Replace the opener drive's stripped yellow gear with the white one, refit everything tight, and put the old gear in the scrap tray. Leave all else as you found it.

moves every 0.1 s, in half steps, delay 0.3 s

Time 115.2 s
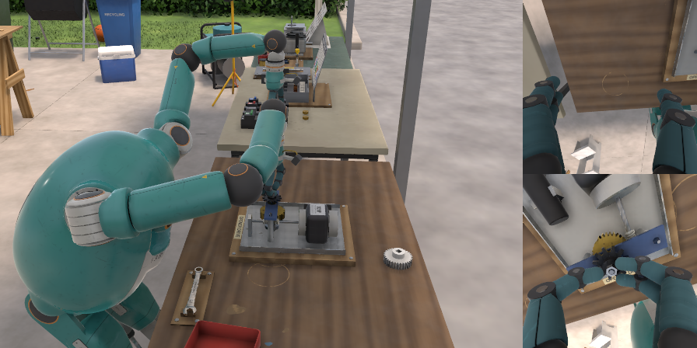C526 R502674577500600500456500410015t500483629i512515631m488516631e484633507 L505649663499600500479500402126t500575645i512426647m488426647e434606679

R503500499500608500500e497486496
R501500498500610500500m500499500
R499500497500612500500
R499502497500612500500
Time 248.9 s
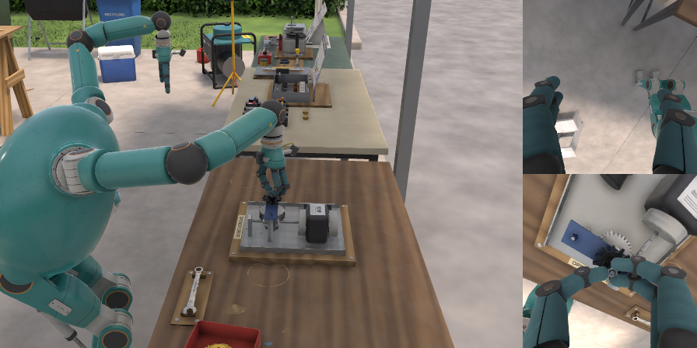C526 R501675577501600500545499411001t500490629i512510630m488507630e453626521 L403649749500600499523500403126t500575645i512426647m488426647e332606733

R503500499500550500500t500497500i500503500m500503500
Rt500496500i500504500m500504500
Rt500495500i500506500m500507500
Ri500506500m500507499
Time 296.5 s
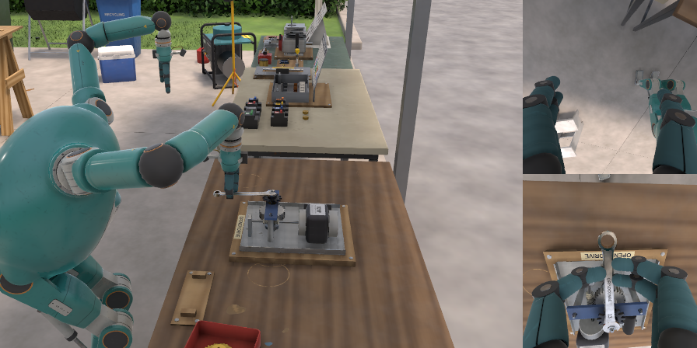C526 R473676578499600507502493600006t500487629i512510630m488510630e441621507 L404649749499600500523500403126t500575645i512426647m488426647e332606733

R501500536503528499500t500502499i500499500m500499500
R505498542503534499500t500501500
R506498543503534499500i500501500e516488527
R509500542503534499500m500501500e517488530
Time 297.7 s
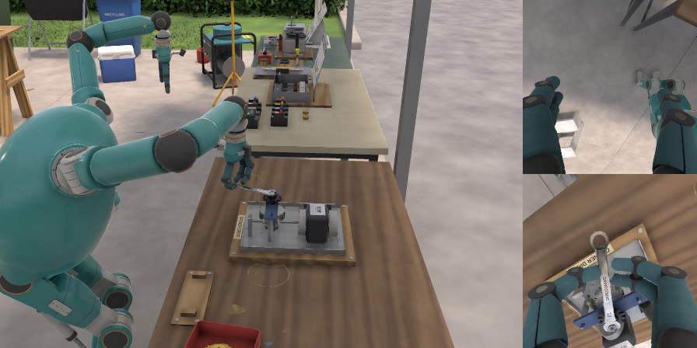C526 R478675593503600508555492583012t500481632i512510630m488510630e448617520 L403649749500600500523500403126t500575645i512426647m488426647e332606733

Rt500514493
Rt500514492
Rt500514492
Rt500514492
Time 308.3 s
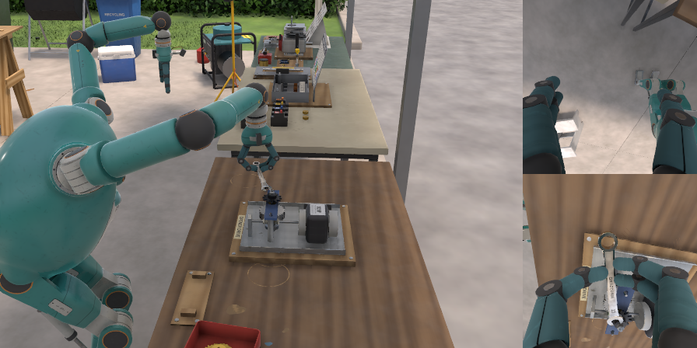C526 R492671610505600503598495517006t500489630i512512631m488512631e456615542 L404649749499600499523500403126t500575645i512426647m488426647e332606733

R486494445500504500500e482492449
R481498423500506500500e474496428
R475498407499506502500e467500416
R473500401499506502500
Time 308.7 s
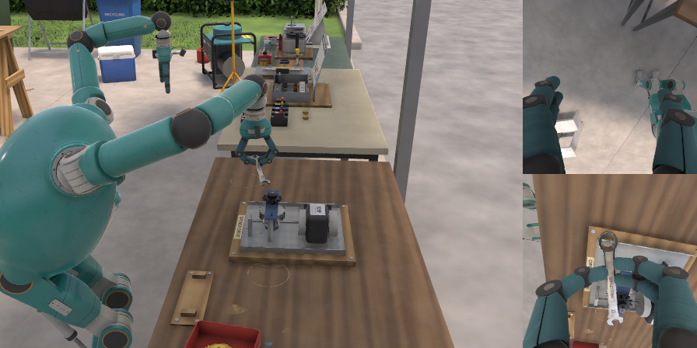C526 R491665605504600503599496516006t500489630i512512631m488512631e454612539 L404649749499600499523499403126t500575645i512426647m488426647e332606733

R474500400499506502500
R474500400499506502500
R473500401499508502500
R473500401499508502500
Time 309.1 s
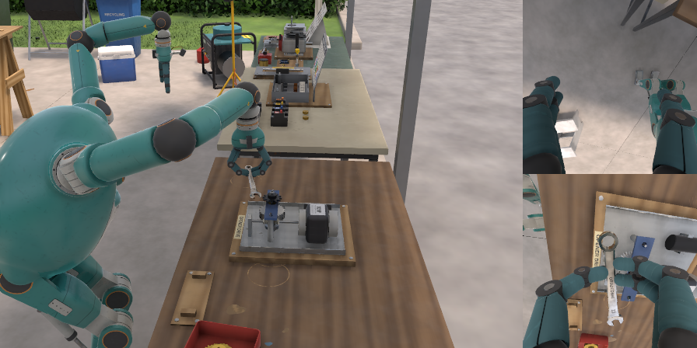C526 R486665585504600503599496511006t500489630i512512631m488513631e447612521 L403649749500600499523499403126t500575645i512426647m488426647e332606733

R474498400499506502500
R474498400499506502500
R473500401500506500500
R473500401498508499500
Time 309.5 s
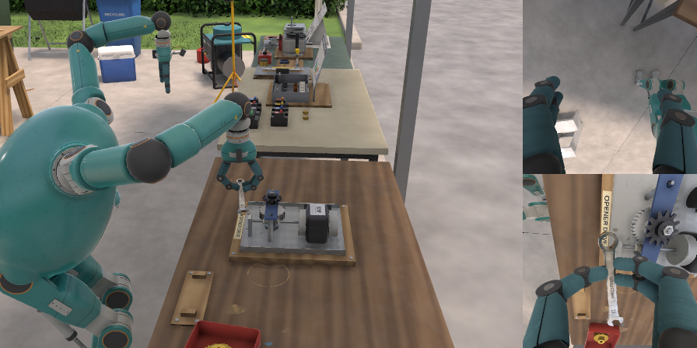C526 R480665563503600503600497506006t500489630i512512631m488513631e436617504 L403649749500600499523499403126t500575645i512426647m488426647e332606733

R474500400497508501500
R474500400499506502500
R475500402499506502500
R475498411499506502500
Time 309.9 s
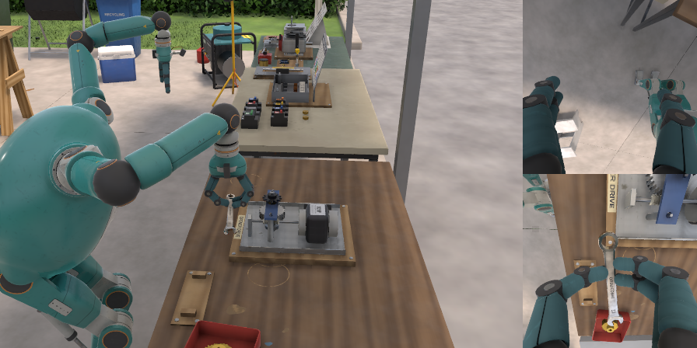C526 R474665541503600502600497500006t500489630i512512631m488513631e422623490 L403649749500600499523499403126t500575645i512426647m488426647e332606733

R480498424499506502500e455524479
R487500448e471520486
R492500470e486512493
R496500485
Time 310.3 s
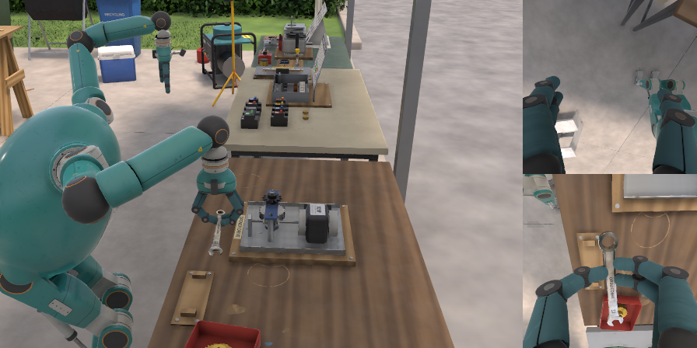C526 R469665520502600503600498496006t500489630i512512631m488513631e408629482 L403649749500600499523499403126t500575645i512426647m488426647e332606733

hold
hold
hold
hold
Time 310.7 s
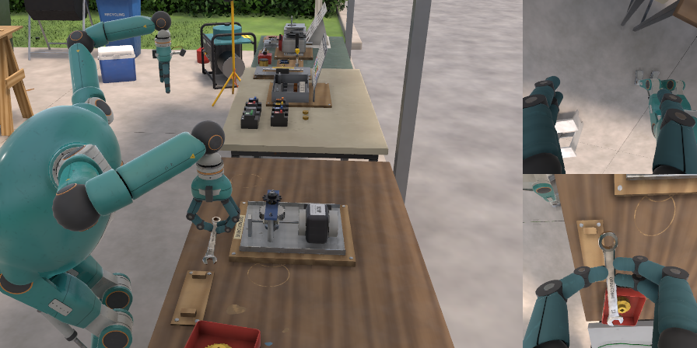C526 R467666514502600502600498495006t500489630i512512631m488513631e403632480 L403649749500600499523500403126t500575645i512426647m488426647e332606733

R496506503498502499500
R490518502497502496500
R479536501
R471552502499500497500
R463568503497502496500
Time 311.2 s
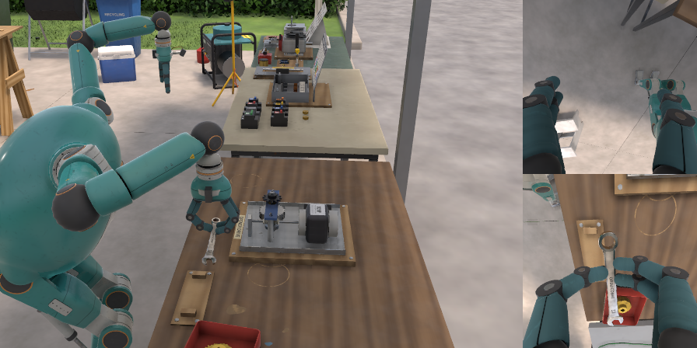C526 R467667514503600501600497494006t500489630i512512631m488513631e403632480 L404649749499600499523500403126t500575645i512426647m488426647e332606733

R458578505e452528489
R463582505497500496500e455524492
R472582502497500496500e463518494
R482572500
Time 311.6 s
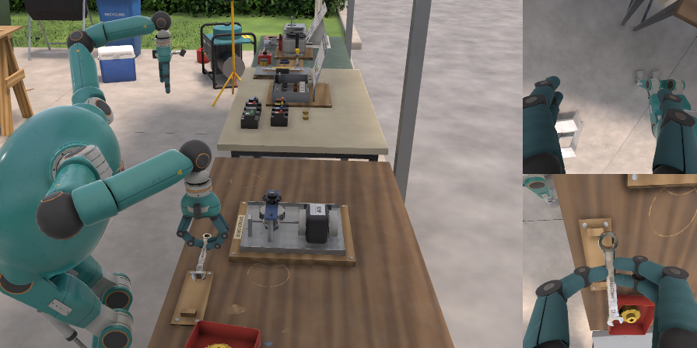C526 R460679515505600499600495493006t500489630i512512631m488513631e395635478 L403649749499600499523500403126t500575645i512426647m488426647e332606733

R495556502499500497500
R498540499497500496500
R500524500497500496500
hold
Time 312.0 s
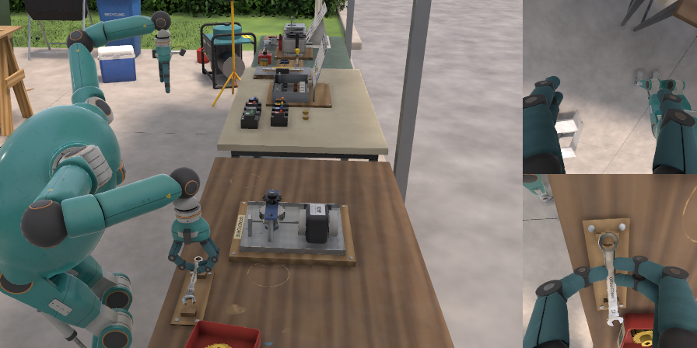C526 R455696515507600498600493493006t500489630i512512631m488513631e388639477 L403649749500600499523500403126t500575645i512426647m488426647e332606733

R500502500
hold
hold
R500502500
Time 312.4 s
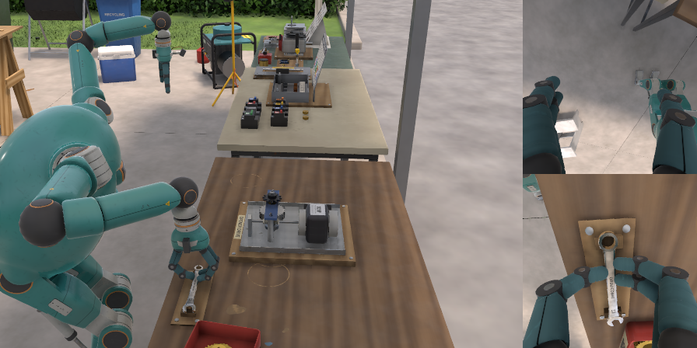C526 R455701515509600497599491494006t500489630i512512631m488513631e387638477 L403649749499600499523500403126t500575645i512426647m488426647e332606733

R500506500
R501510498500498500500t500505496m500497499
Rt500502498i500498499m500499499
R500500500500500500500t500499500i500501500m500501500
Rt500498500i500502500m500502500
Rt500497500i500504500m500504500
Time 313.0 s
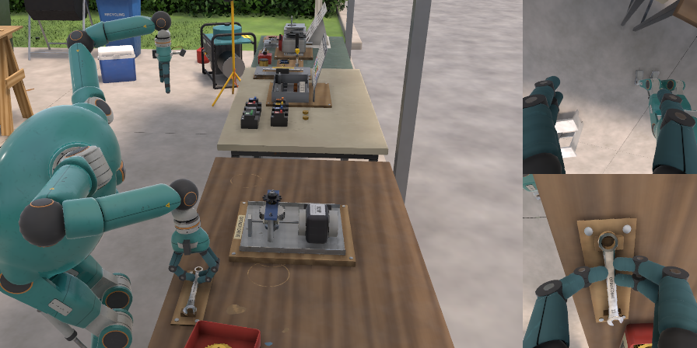C526 R455702515509600497599491494006t500489630i512512631m488513631e387638477 L403649749500600499523500403126t500575645i512426647m488426647e332606733

Rt500495500i500505500m500505500
Rt500492500i500506500m500506500
Ri500504500m500503500
Rt500496499
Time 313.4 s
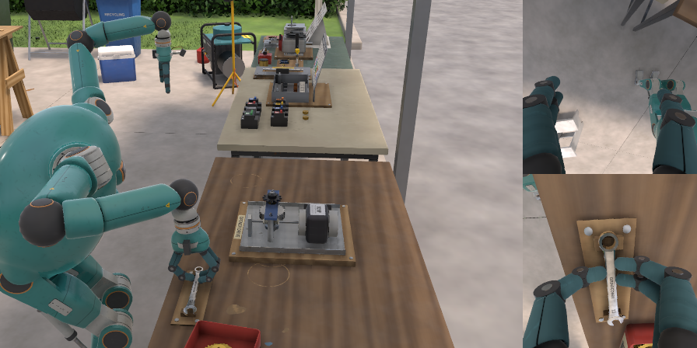C526 R455702515509600497599491494011t500487630i512514631m488515631e387638477 L403649749499600499523500403126t500575645i512426647m488426647e332606733

hold
hold
R498498499
hold
R500500500
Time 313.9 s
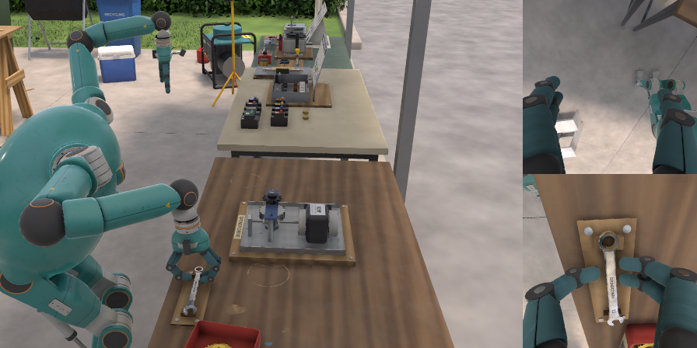C526 R455702515509600497599491494022t500480629i512519631m488519631e387638477 L403649749500600499523500403126t500575645i512426647m488426647e332606733

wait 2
R500488500
R500470500t500497500i500503500m500504500
R500444500502500501500t500488502i500512500m500512500
R500422500t500484506i500518508m500518508
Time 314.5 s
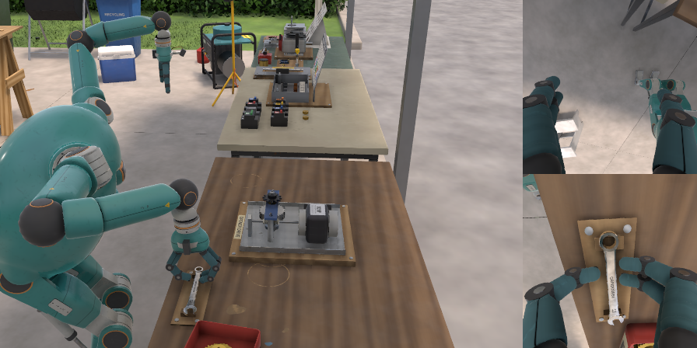C526 R455702515509600497599491494022t500480629i512519631m488519631e387638477 L403649749499600499523500403126t500575645i512426647m488426647e332606733

R503404499t500485507i500515507e509500500
R502394501503500499500t500491506i500509506m500509506e519500502
R500396500e521488503
R500408500e524478505
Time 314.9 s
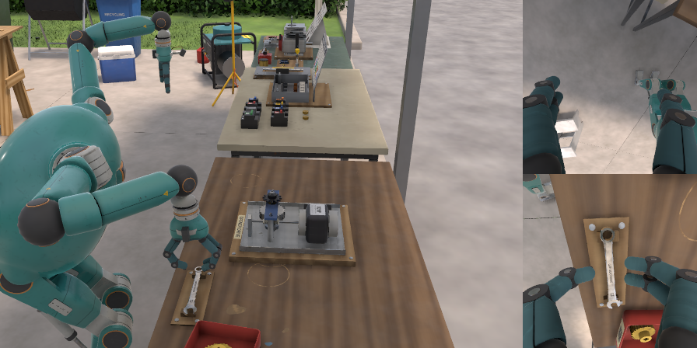C526 R455690515509600498599491494042t500470632i512529633m488529633e387638477 L403649749499600499523500403126t500575645i512426647m488426647e332606733

R500438500e518480504
R501462498e510488502
R501482498e502492501
R502496501502500501500
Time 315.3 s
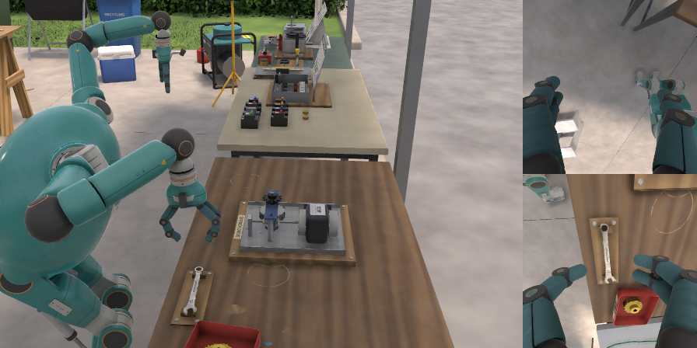C526 R455668515509600499599491494059t500461638i512538639m488537639e391636477 L403649749500600499523500403126t500575645i512426647m488426647e332606733

hold
R500500500
hold
hold
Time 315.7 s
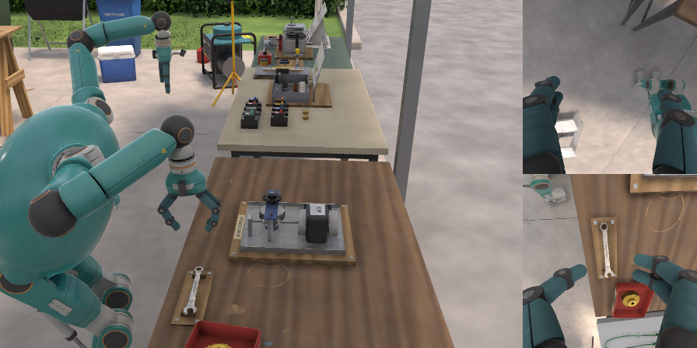C526 R455663515509600500599491494059t500461638i512538639m488538639e392634478 L403649749499600499523500403126t500575645i512426647m488426647e332606733

hold
hold
hold
hold
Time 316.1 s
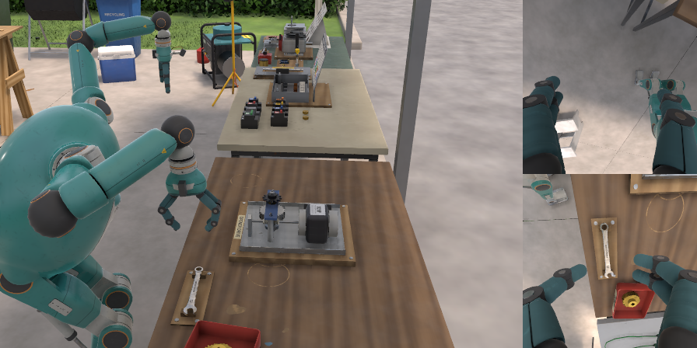C526 R455663515509600500599491494059t500461638i512538639m488538639e392634478 L403649749500600499523500403126t500575645i512426647m488426647e332606733

hold
hold
hold
hold
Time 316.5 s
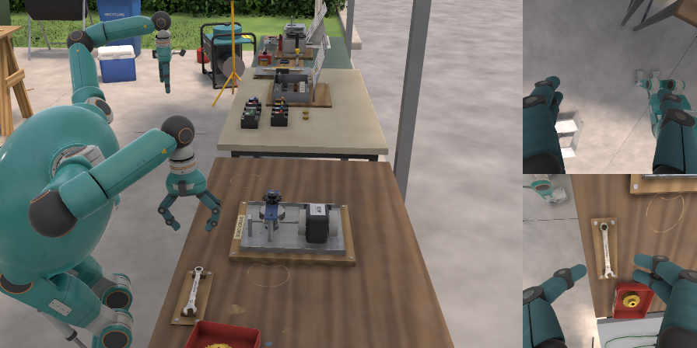C526 R455663515509600500599491494059t500461638i512538639m488538639e392634478 L403649749500600499523500403126t500575645i512426647m488426647e332606733

done
